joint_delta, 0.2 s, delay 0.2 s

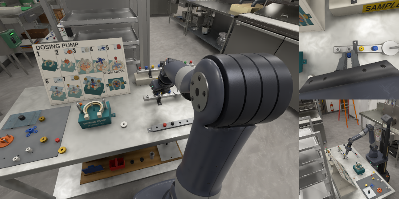R joints 8 17 93 15 45 149, 540 -29 85, 46 12 -88, 25 -97 -1, 15. Torso joints 372. Base. Camera 21 134 543, 71 -17 -69, -23 -97 0

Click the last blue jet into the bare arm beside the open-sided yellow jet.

R493521478495499510486
